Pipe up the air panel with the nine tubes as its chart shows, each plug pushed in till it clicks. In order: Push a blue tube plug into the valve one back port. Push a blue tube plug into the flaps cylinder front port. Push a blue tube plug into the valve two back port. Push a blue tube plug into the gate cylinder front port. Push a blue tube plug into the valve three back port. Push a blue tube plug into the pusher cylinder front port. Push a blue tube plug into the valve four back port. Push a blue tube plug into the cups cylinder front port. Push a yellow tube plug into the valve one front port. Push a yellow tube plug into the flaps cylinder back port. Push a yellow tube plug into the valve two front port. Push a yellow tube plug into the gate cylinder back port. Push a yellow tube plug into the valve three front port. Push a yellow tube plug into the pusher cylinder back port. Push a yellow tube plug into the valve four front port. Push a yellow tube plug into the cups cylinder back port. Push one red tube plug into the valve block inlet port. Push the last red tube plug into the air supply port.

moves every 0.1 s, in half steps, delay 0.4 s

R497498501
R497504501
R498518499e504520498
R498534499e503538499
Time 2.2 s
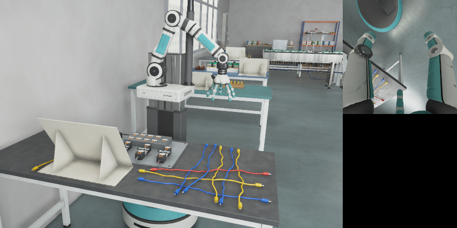C517 R583608714500600500591500458158t500410647i585472647m553573647r447573647l415472647e503485736

R496544500e503546499
R496546500e505544499
R497542501e505542499
R498530499e500540500
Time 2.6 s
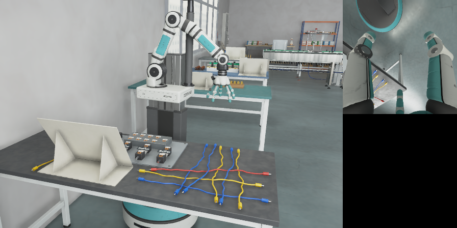C517 R583612714500600500591500458158t500410647i585472647m553573647r447573647l415472647e504489736

R498514499e497526501
hold
hold
hold
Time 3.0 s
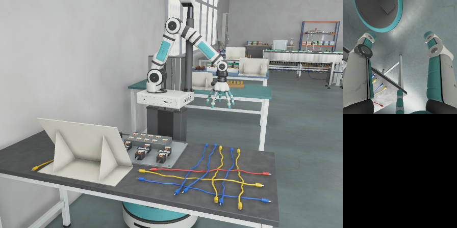C517 R583622714500600500591500458158t500410647i585472647m553573647r447573647l415472647e504498736

hold
R478490474t500501500i499501500m499499500r501499500l501501500
R458482445t500505500i495502500m497496500r503496500l505502500
R441474419t500508500i492502500m495494500r505494500l508502500
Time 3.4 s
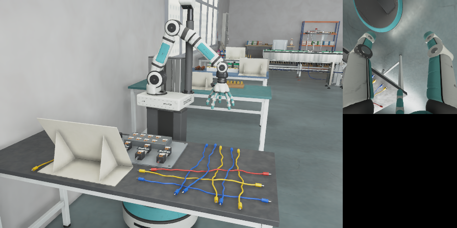C517 R583622714500600500591500457158t500410647i585472647m553573647r447573647l415472647e503499736

R430468401t500510500i491503500m494492500r506492500l509503500
R424466393t500510500i491503500m494492500r506492500l509503500
R422464392t500508500i490503500m494491500r506491500l510503500
R420464391t500506500i490503500m494491500r506491500l510503500
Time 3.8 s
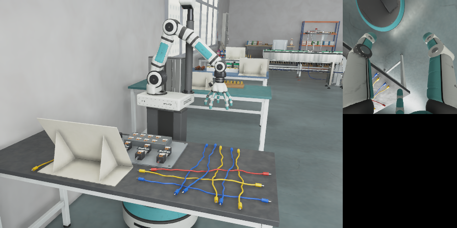C517 R576618703500600500591500458154t500415647i580474647m550569647r450569647l420474647e498498734

R419466393t500505500i490503500m494491500r506491500l510503500
R413468399499502502500t500506500i490503500m494491500r506491500l510503500
R408470404t500507500i490503500m494491500r506491500l510503500
R399472411497504501500t500508500i490504500m493491500r507491500l510504500
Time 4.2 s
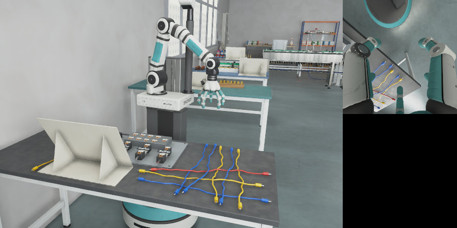C517 R559611679501600501591500458129t500426647i568478647m542558647r458558647l432478647e489496733

R392474419497506501500t500508500i489504500m493491500r507491500l511504500
R384476430499508502500t500508500i489504500m493491500r507491500l511504500
R378480438498508503500t500508500i489503500m493491500r507491500l511503500
R373484447498510503500t500508500i489503500m493490500r507490500l511503500
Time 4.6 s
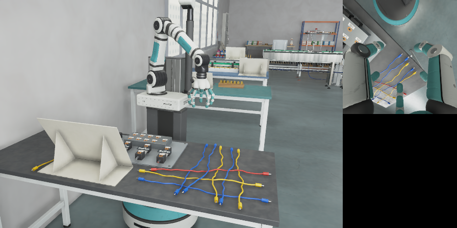C517 R542605660501600501590500456109t500433647i558481647m536549647r464549647l442481647e486496731

R369486458499512502500t500509500i489504500m493490500r507490500l511503500
R368490469499512502500t500510500i488504500m493490500r507490500l512504500
R364492479499512502500t500511500i488504500m493490500r507490500l512504500
R362496487499514502500t500511499i488504499m493490499r507490499l512504499
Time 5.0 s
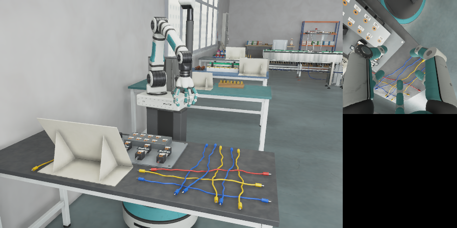C517 R512600644501600501587500450082t500445647i544486647m527537647r473537647l456486647e480495731

R362498494499516502500t500511499i489504499m493490499r507490499l511504499
R365500498500514504500t500511500i489503500m493491500r507491500l511504500
R369498498500514504500t500511500i489503500m493491500r507491500l511504500
R392498499499512502500t500511500i488504500m493490500r507490500l512504500
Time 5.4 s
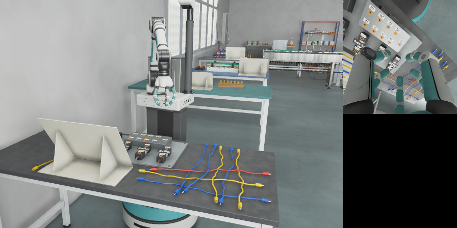C517 R483599639502600500581499442054t500458647i530490647m518525647r482525647l470490647e477495732

R423500501499508502500t500511500i494502500m496495500r504495500l506502500
R460500502501504503500t500511500i494502499m497495499r503495499l506502499
Rt500512500
R497498501t500504499i495502498m497496498r503496498l505501498
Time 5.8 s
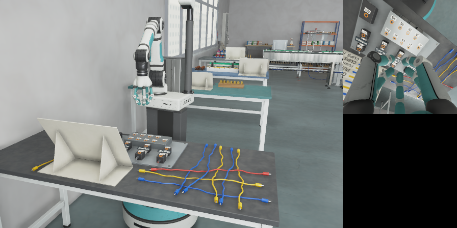C517 R456599638501600500575499434027t500471647i518494647m510515647r489515647l482494647e473496730

R499498502t500508495i485505492m491488492r509488492l515505492
Rt500502500i499500500m499500500r501500500l501500500
Rt500501500i499501499m499498499r502498499l501501499
R498498503t500501500i499502499m499498499l501502499
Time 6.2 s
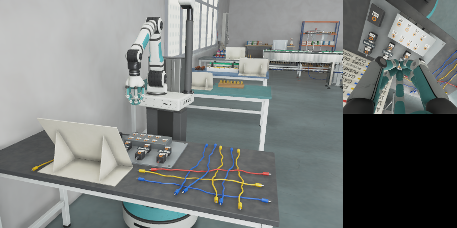C517 R451599638500600500574500433011t500484647i512496646m507510646r492510646l488496646e472496728

Rt500500501i502500501m500501500r500501500l498500501
R500496504t500500501m500501500r500501500
Rt500502499i497502499m497497498r503496498l503502499
R498498503t500509495i489504493m492489493r508489493l511505493
Rt500502500i500501500m500499500r500499500l500501500
R500500500500512500500t500502499i498501498m498498498r502498498l502501498
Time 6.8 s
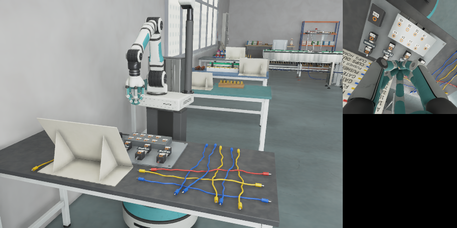C517 R451599638500600500574500433011t500485647i511496646m507510646r493510646l489496646e472496729

R504498498500534500500t500502499i498501499l502501499
R507498495500558500500t500502500i502500501m500501500r500501500l498500501
R512498491500578500500r499501501
R516498488500590500500m500500501
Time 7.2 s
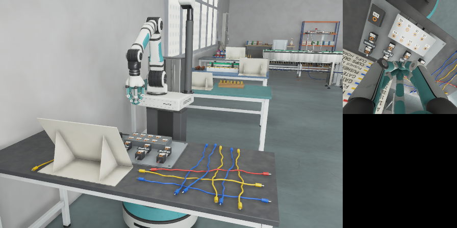C517 R451599638500600500571500430009t500486646i510496646m507509646r493509646l490496646e472496729

R516498488498596499500
R515500490498598499500
R516498488500598500500
R514498487500596500500
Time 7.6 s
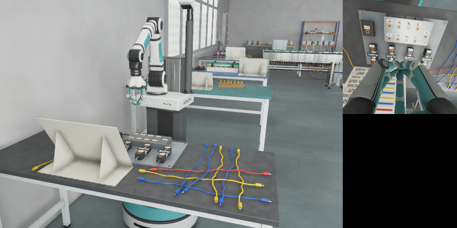C517 R454599635500600501524501403011t500487647i511496646m508511647r492511647l489496647e472496727

R513498489500594500500
R512498491500582500500
R510498494500562500500
R505498499498540499500
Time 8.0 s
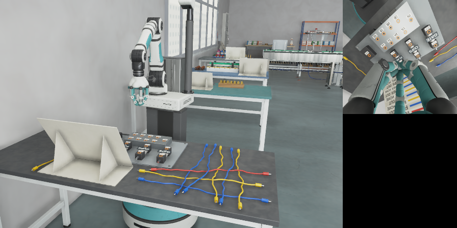C517 R457599632500600500452500412010t500487647i511496646m507511647r492511647l488496647e473497725

hold
hold
R499498502500500500500
hold
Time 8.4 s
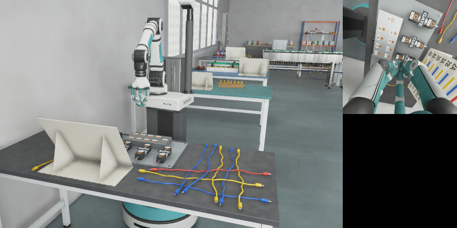C517 R460599630500600500416500445010t500487647i511496646m507511647r492511647l488496647e473497723

hold
R530498497503494499500
R567498488506486497500
R601498482510480494500
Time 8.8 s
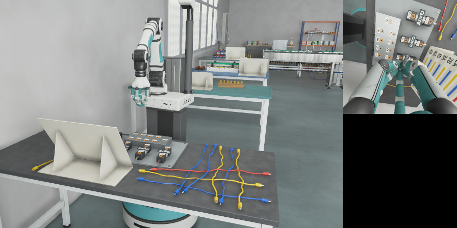C517 R460599630500600500416500446010t500487647i511496646m507511647r492511647l488496647e473497723

R622498478511478493500
R631496477511476493500
R632496475511476490500
R632496475511476490500
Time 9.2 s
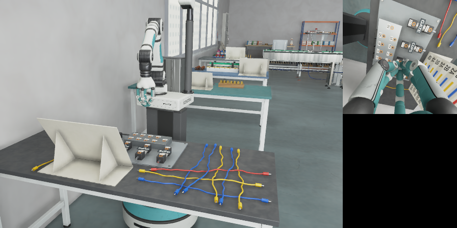C517 R473599627502600505421505439010t500487647i511496646m507511647r492511647l488496647e475498719

R632498475511476490500
R632498475509476489500
R631498477505476487500
R631508477502478485500
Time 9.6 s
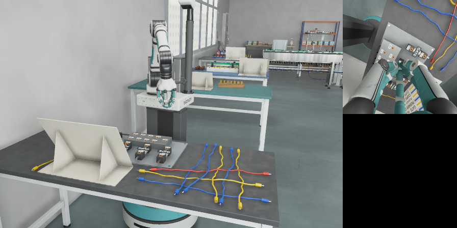C517 R503598622506599514434514427010t500487647i511496646m507511647r492511647l488496647e482502707

R624524478500480484500
R607556479504482486500
R585588485508484491500
R552614491509490496500
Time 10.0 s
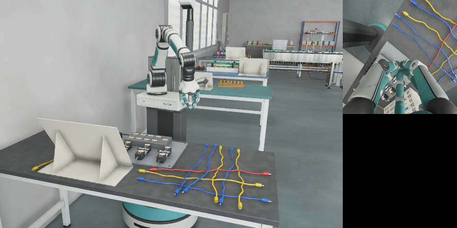C517 R532599616510597521449523417010t500487647i511496647m507511647r492511647l488496647e493510696

R524622495508494498500
R504602500505498499500
R498574503
R498538503
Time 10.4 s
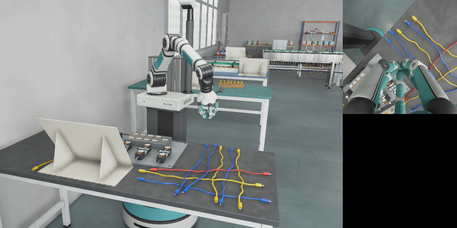C517 R551613612513595527461530413010t500487647i511496647m507511647r492511647l488496647e501520686

hold
hold
hold
hold
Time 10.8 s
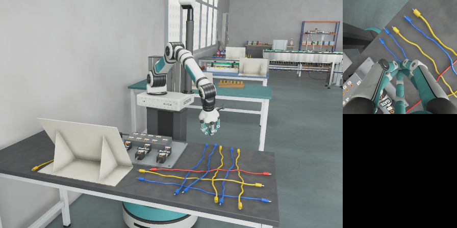C517 R553634612513594531462533414010t500487647i511496647m507511647r492511647l488496647e506532677

R502526508
R505556515
R508574518
R510578519
R508578521
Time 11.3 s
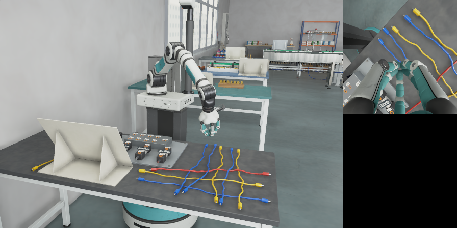C517 R553636612514594530462533414010t500487647i511496647m507511647r492511647l488496647e506532677

R508570518
R505554512
R502540508
R500528504
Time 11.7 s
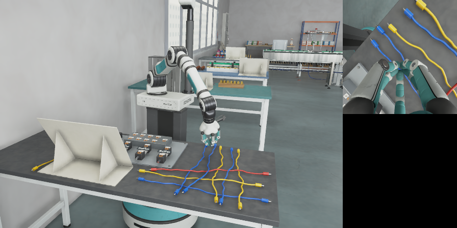C517 R555654616513594530462533414010t500487647i511496647m507511647r492511647l488496647e509539674

R499520502
R499510502
hold
Rm501502501
